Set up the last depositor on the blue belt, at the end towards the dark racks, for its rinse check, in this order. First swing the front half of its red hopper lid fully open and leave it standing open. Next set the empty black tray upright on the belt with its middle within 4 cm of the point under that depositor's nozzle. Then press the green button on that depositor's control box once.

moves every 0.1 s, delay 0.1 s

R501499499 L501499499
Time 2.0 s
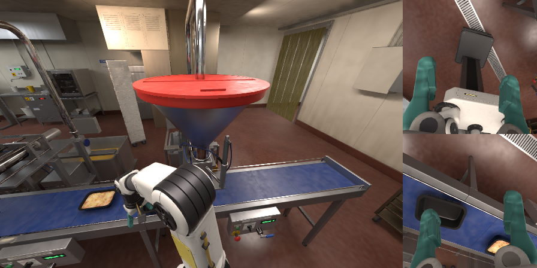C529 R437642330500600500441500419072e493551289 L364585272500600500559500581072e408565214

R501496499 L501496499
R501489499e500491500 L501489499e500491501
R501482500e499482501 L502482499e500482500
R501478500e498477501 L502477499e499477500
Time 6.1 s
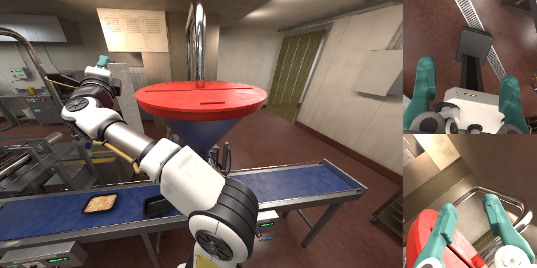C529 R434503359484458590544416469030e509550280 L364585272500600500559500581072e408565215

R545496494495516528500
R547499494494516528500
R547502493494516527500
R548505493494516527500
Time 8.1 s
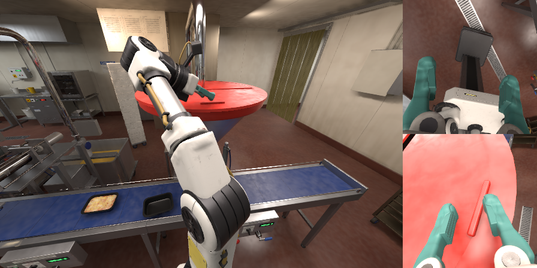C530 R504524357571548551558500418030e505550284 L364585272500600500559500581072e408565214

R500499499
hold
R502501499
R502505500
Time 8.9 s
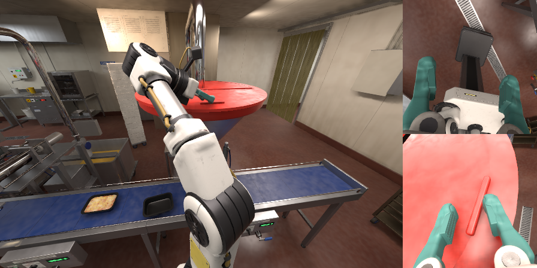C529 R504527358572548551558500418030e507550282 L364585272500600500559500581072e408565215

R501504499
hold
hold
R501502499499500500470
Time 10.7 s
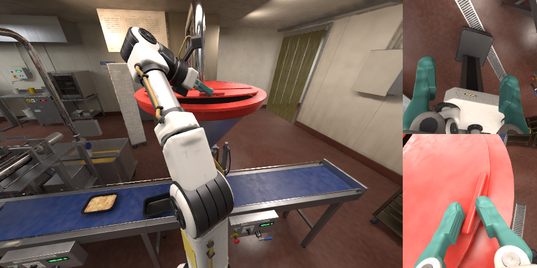C529 R504518358572552546556495418013e493552294 L364585272500600500559500581072e408565215

R499485505
hold
R499497502
hold
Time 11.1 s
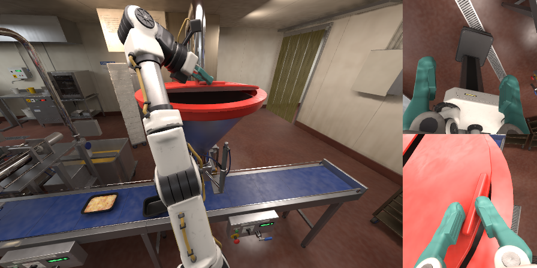C529 R504514359573552545557492418013e487555303 L364585272500600500559500581072e408565215

hold
hold
R500500500500500500500
hold
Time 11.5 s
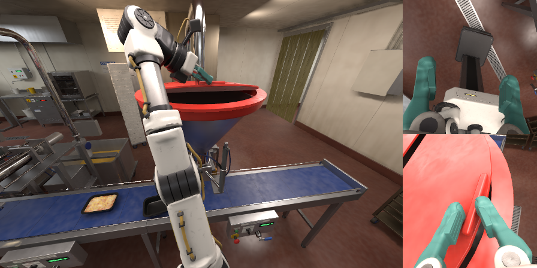C529 R504514360573552545556492418013e487555304 L364585272500600500559500581072e408565215

hold
hold
R501499499500500500500
hold
hold
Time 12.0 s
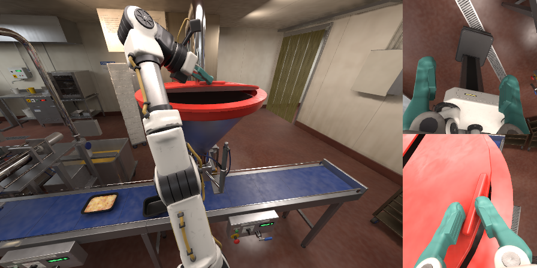C529 R504514359573552544555492417012e487556304 L364585272500600500559500581072e408565215

hold
R502499498500500500500
hold
hold
hold
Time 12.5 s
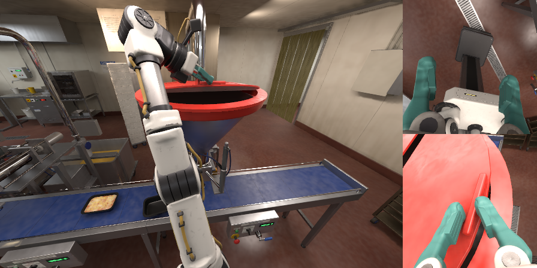C530 R505514359574552543555492417012e487556303 L364585272500600500559500581072e408565214

R502499498500499500512
hold
hold
hold
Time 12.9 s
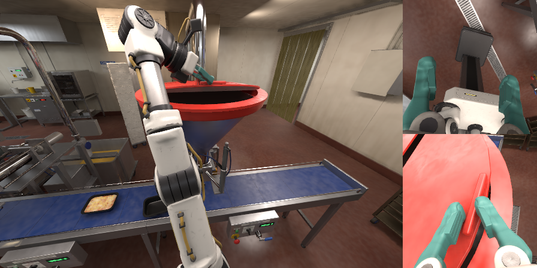C530 R505514359574552544555492417013e488555303 L364585272500600500559500581072e408565214

hold
hold
R499500500
R494497501501494499500
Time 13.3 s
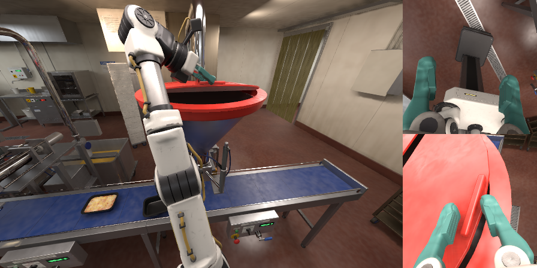C529 R504513359573552544556492417024e487555303 L364585272500600500559500581072e408565214

R488493502502489498500
R482489499503486497500
R476489497503483497500
R469494494502479497500
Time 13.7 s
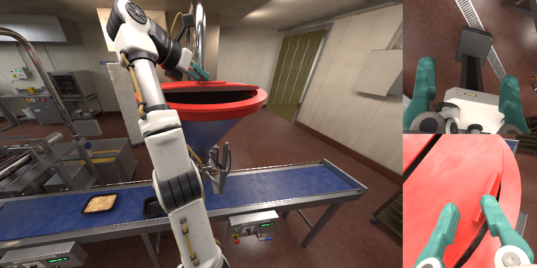C530 R497510359566547559570492429024e488554297 L364585272500600500559500581072e408565214

R463501491501477498500
R464511487499479499500
R467522486497482499500
R474528491497487498500
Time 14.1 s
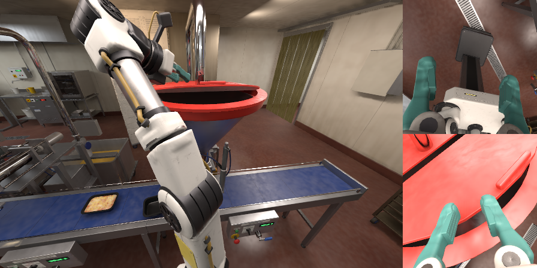C529 R483513356549546574586490449024e496551288 L364585272500600500559500581072e408565215

R480530497499490497500
R486525507502494496500
R492518515506496497500
R496508522510497497500
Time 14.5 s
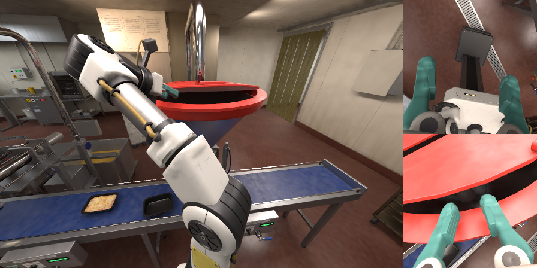C529 R475525357542541581591486460024e508550283 L364585272500600500559500581072e408565215

R499497526513498498500
R501482529517498497500
R500470530520497494500
R500463534520497493500
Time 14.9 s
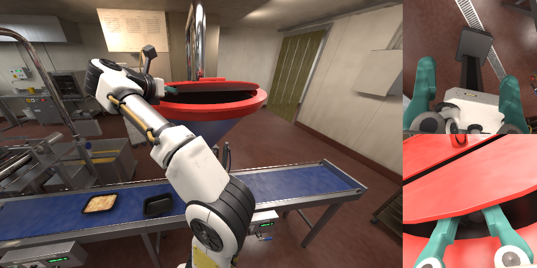C529 R473519369541519589591490461023e507550284 L364585272500600500559500581072e408565215

R499463540518498493500
R498465546517498493500
R497469549517499493500
R497475546516499493500
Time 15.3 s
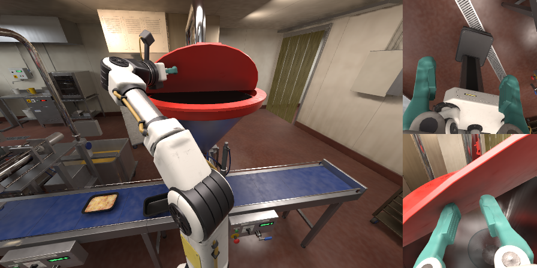C529 R472506382539497592592490461023e500550288 L364585273500600500559500581072e408565216

R497481541513499493500
R498487533510499493500
R499491525507499495500
R500494517505499497500
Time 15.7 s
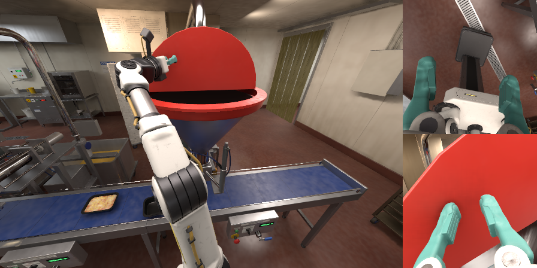C529 R469499397536478590591489461023e488553296 L364585272500600500559500581072e408565215

R501496512503500498500
R502497507
R503497506501500499500
hold
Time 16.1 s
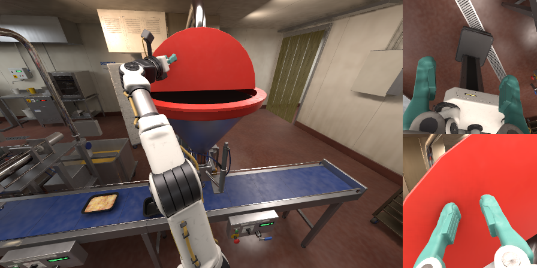C529 R469498399535475590591488461023e487554298 L364585273500600500559500581072e408565216

hold
hold
R502500498497500499511
R499502489493499497500
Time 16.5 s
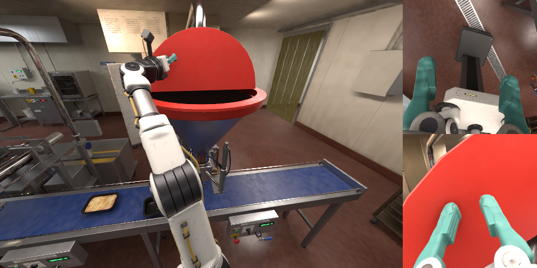C529 R469498399535475590591487461024e487554298 L364585272500600500559500581072e408565216

R491507476488497493500
R482511464484494489500
R471517457481491486500
R461523457479489483500
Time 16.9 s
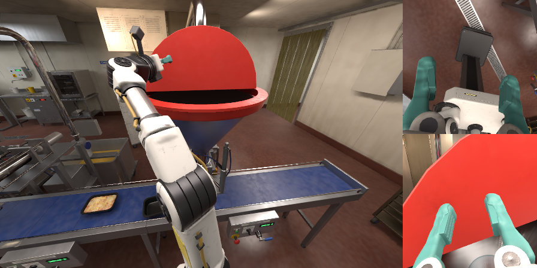C530 R463502388527488596591469471034e493551290 L364585272500600500559500581072e408565214

R454531461479488480500
R453536467481488478500
R454540472483489476500
R457543474484490475500
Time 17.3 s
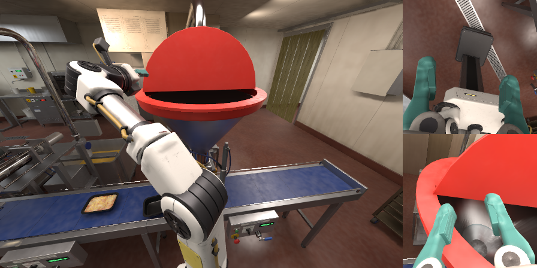C529 R445515373510509599579439498034e497550286 L364585272500600500559500581072e408565215

R459546476484491474500
R460549479485492473500
R463552483487492473500
R466554486487492473500
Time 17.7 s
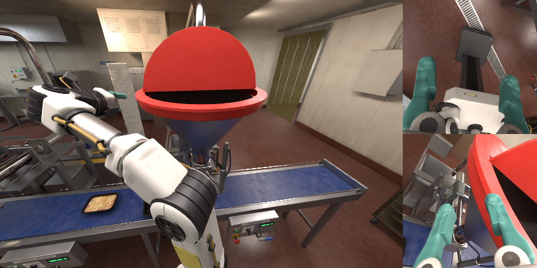C529 R425537363504528596546414523034e492551286 L364585272500600500559500581072e408565214

R470556489488493473500
R473556492488493473500
R476558494488493473500
R478558495488492473500
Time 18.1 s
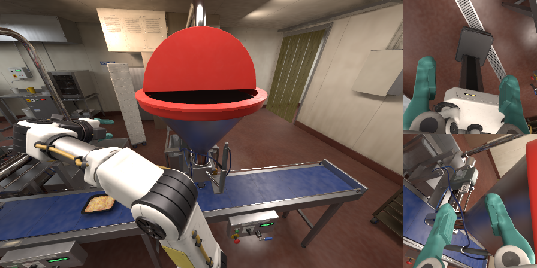C529 R413561359509541591506409541034e483553288 L364585272500600500559500581072e408565214

R480559497488491473500
R482561499487491474500
R484563500487490474500
R486562501487489475500e473515506
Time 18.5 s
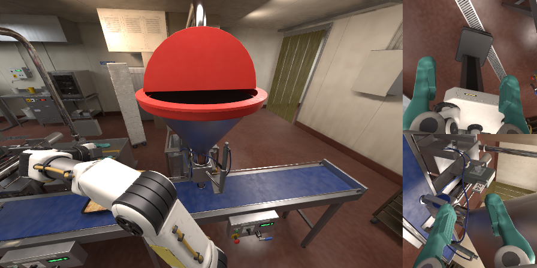C529 R405587358516551584467422553034e473558291 L364585272500600500559500581072e408565214

R487564501486488476500
R489563501485487477500
R491564503484486477500
R493564503484486478500
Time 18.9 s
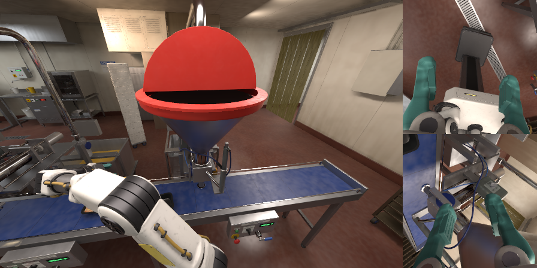C529 R400610359520560577437447557034e465563293 L364585272500600500559500581072e409565214

R495564504484485479500
R496564505483484480500
R497564506483483481500
R499563506483483482500
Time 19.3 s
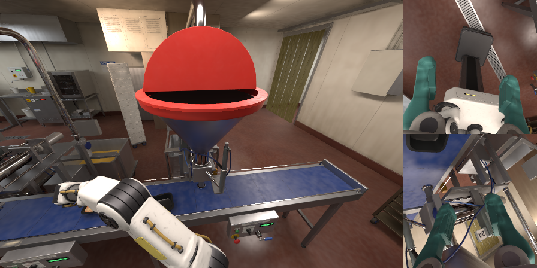C530 R397641361526570566412488547034e454576302 L364585272500600500559500581072e409565214

R502564506482482483500e485531519
R503563507482481484500
R505563509481480485500
R507563510481479486500
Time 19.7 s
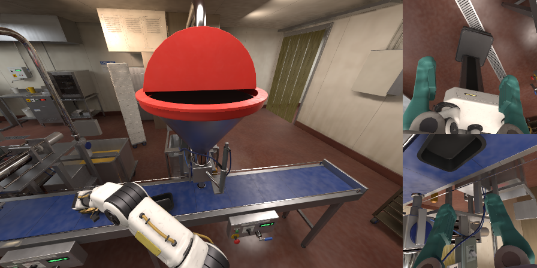C529 R398668364529579554404520521034e448590310 L364585272500600500559500581072e409565214

R509563512481479488500
R510561513482479490500
R511556513483480493500
R511547512486482495500
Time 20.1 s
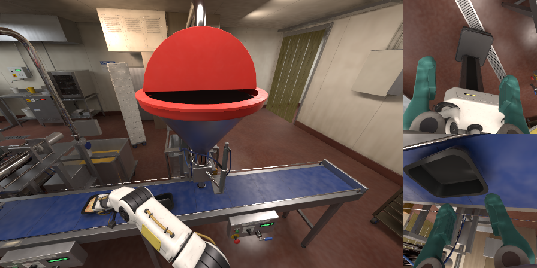C530 R401691368529586542407536490034e448603318 L364585272500600500559500581072e409565214

R510534511490486497500e505526510
R508523508494491499500
R504511504497495500500
hold
